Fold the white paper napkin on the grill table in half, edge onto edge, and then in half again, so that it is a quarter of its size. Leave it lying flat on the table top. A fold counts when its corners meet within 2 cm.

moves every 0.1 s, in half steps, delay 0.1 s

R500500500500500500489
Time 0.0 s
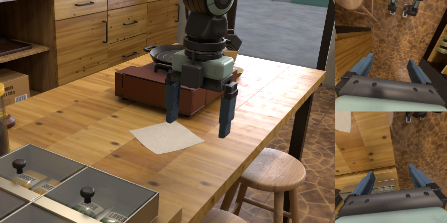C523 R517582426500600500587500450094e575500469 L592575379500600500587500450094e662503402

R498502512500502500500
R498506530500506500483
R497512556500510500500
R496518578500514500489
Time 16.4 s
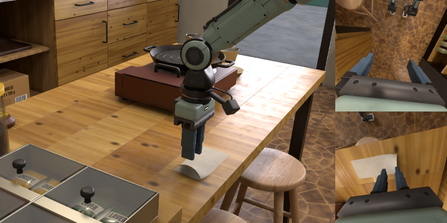C523 R518615461500600500449500414024e576510445 L592575379500600500587500450094e662503402

R505534493
R505542493500504500500
R503542494
R502536498
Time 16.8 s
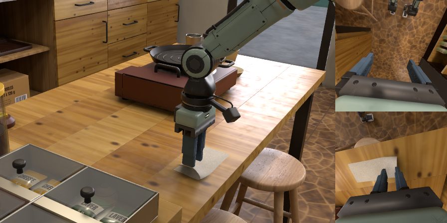C523 R519621460500600500448500415024e573514443 L592575379500600500587500450094e662503402

R500526500500502500500
R502518498500500500500
R506510499500488500500
R515506496500470500500
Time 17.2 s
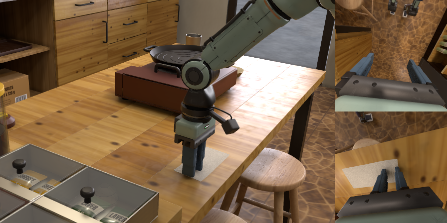C523 R519625460500600500448500415024e572515443 L592575379500600500587500450094e662503402

R525506493500450498500
R538506491500434498500
R545506492500420498500
R552506491500410498500
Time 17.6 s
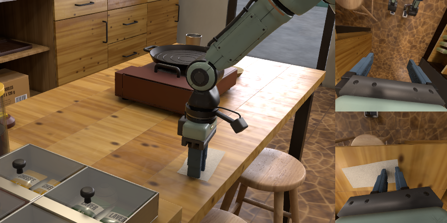C523 R523625459500600501475500403024e574511447 L592575379500600500587500450094e662503402

R553506493500402498500e511466536
R555506493500398498500e511468538
R557506495500396498500e511470540
R555506495498400498507e509474541
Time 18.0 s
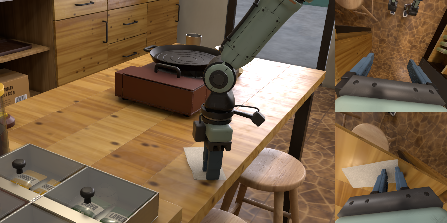C523 R532625458499600501531501405024e576505454 L592575379500600500587500450094e662503402

R553506497497406496500
R551504497493416493520
R549502492495432491500
R545504492499448496500
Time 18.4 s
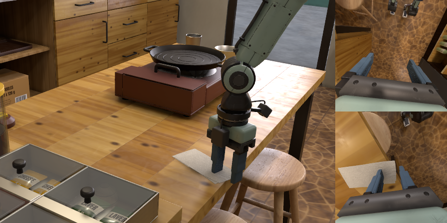C523 R539625457501600499572499430050e577502460 L592575379500600500587500450094e662503402

R536510491511468511500
R523514495522484531497
R510520497532494551500
R502520500538498562500
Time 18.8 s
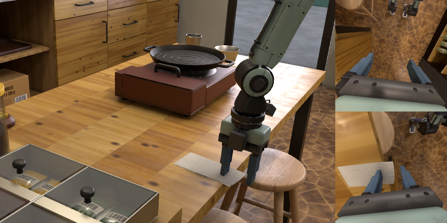C523 R545626456490599506585511449048e584500453 L592575379500600500587500450094e662503402

R498518502540498566494
R493516505540498564500e642618311
R491514507536498561494e647644338
R489510509533498557500e649662368
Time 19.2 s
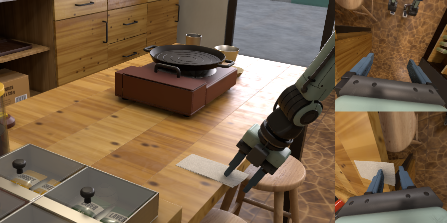C523 R544627457453584528572555457038e609517420 L592575378500600500587500450094e662503402

R491508507526498546494e631654408
R491504505516500528500e583602451
R494500503
R493488505
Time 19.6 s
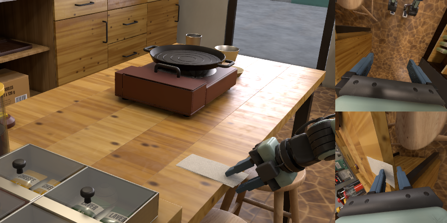C523 R542628458433564538555577468033e627537408 L592575378500600500587500450094e662503402

R489474507
R487462508
R489464507
R493476505
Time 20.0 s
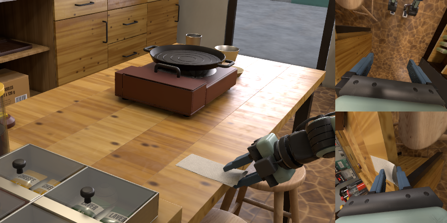C523 R541624458434564539555577468032e626534409 L592575378500600500587500450094e662503402

R498490502500500500468
hold
hold
hold
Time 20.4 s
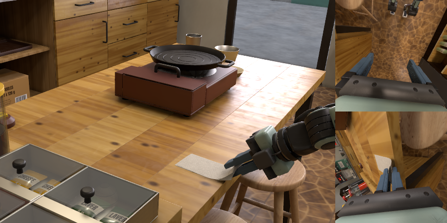C523 R540621459434564539555577468002e626531411 L592575379500600500587500450094e662503402

hold
hold
R496490501490500483500
R492478503481500463500
R487470506471500448500
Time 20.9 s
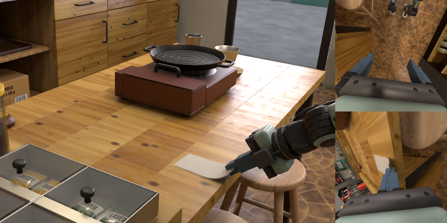C523 R540620459440571536562570464002e619522415 L592575378500600500587500450094e662503402

R487470508465500443500
R487472510464500439500e375376683
R482476512462500434500e373408697
R478480515463500432500
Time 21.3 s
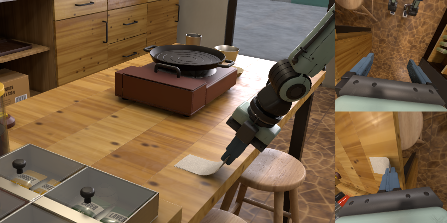C523 R537615460470594518581535453002e597498445 L592575378500600500587500450094e662503402

R476484517464502439500
R478486515469502447500
R480486512472500454500
R480492512472500452500
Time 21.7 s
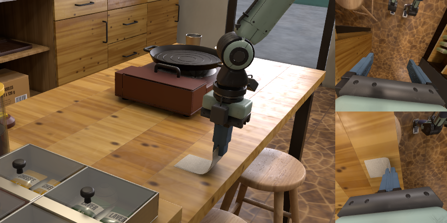C523 R533613463503600499586497450002e580497467 L592575379500600500587500450094e662503402

R478498511468500449500
R476504513467502445500
R474508515463502443500
R471512518462502438500
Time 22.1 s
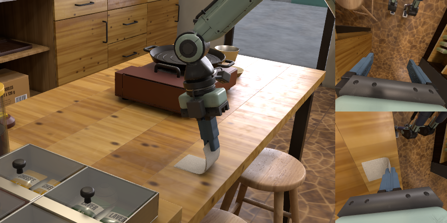C523 R530612465530594484581466453002e570505465 L592575379500600500587500450094e662503402

R469520520463502441500
R471526520470500450500
R478532517478500465500
R482532514485500476500
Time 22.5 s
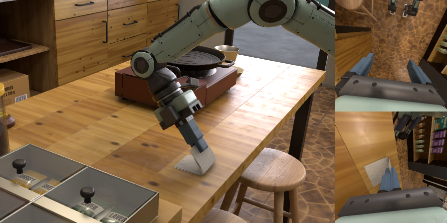C523 R524617468560572466563431464002e548533467 L592575379500600500587500450094e662503402

R489526509492502485500
R493516507
hold
R500504502
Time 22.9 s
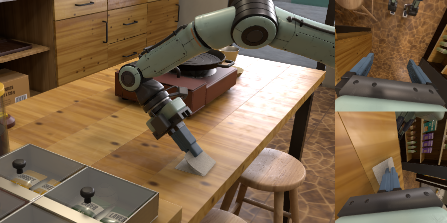C523 R522620469565566462557425467003e545541470 L592575379500600500587500450094e662503402

hold
hold
R502496498502500502511
R507490495502500502521
R507486495e510482485
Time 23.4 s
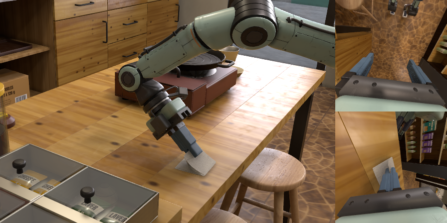C523 R522620469565566462557425466011e544541470 L592575379500600500587500450094e662503402

R502488500503500504500
R485494508503500506500
R469498518505500507500
R458500525507500509500
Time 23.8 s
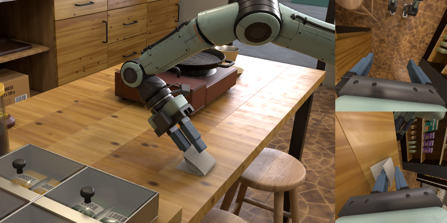C523 R522618470562569463560428465024e545539469 L592575378500600500587500450094e662503402

R461498523509500511505
R476484513513500522500
R494468503520500535507
R509454493528500548500
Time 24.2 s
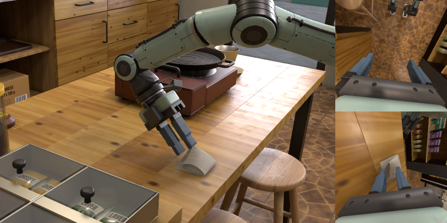C523 R516617473556576468566435461034e547535469 L592575379500600500587500450094e662503402

R519454490533498557503
R528474486536498561500e619352473
R535496482536500561500e619372488
R537512479533500557500e607402498
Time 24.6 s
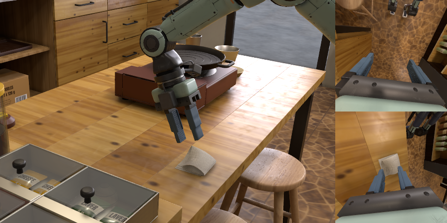C523 R519610471527595485582469452037e566510463 L592575378500600500587500450094e662503402

R535514478528500548500
R524512485518498533500
R511506491510498515503
R503502496503500504500
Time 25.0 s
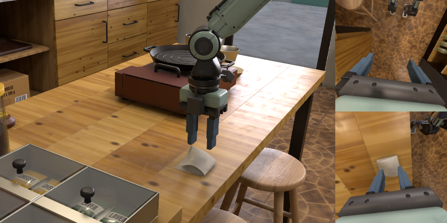C523 R525612468501600499586499450038e577500464 L592575379500600500587500450094e662503402

R498500498
hold
hold
R500500500
hold
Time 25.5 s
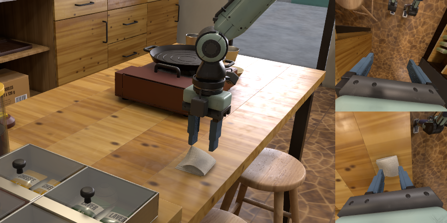C523 R525612468500600500586500449040e577500464 L592575379500600500587500450094e662503402

hold
R494510499
R488522498
R482538498
R482546498500498500500
R488546498
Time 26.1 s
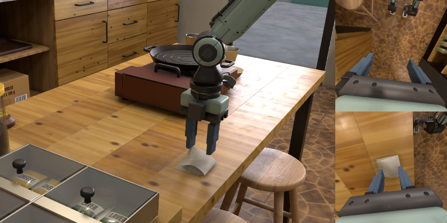C523 R523616467500600500586500449040e573504461 L592575379500600500587500450094e662503402

R494540499
R496530499
R498522500
R500514500
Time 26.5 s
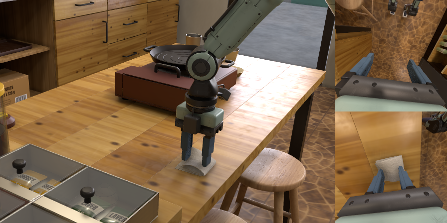C523 R521623467500600500587500450040e570508459 L592575379500600500587500450094e662503402

hold
hold
R506488497
R513466492
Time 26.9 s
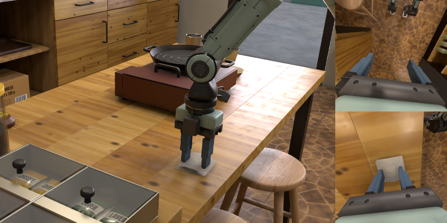C523 R521623467500600500587500450040e570508459 L592575379500600500587500450094e662503402

R522436487
R529414482500500502540e563442530
R531416482500500500540e561444540
R529428482500500500540e552454551
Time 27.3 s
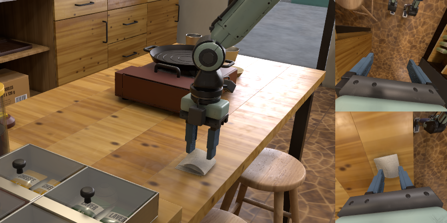C523 R524614466500600500587500450042e576501462 L592575378500600500587500450094e662503402

R528440486500500498520
R528446486e540470548
R528450486e544474520
R524460487e539482497
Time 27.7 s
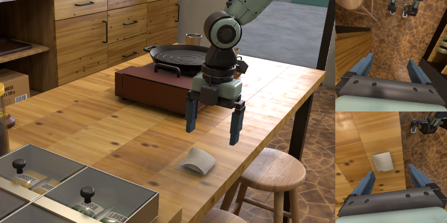C523 R529603463500600500587500450094e585494472 L592575379500600500587500450094e662503402

R515474490e527490492
Re511496495
hold
hold
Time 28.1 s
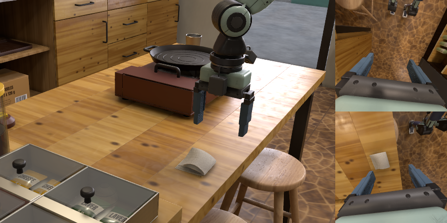C523 R533597461500600500587500450094e590492471 L592575379500600500587500450094e662503402

hold
hold
hold
hold
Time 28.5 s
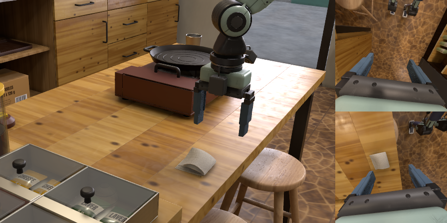C523 R533597461500600500587500450094e590492471 L592575378500600500587500450094e662503402

hold
hold
hold
hold
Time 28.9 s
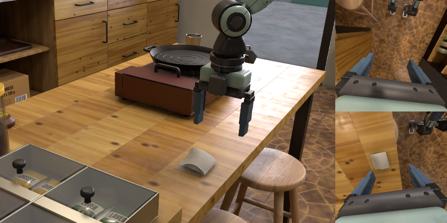C523 R532597461500600500587500450094e590492471 L592575379500600500587500450094e662503402

hold
hold
hold
hold
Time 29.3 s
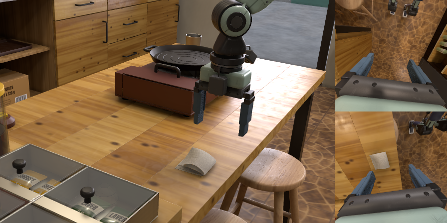C523 R532597461500600500587500450094e590492471 L592575379500600500587500450094e662503402

done
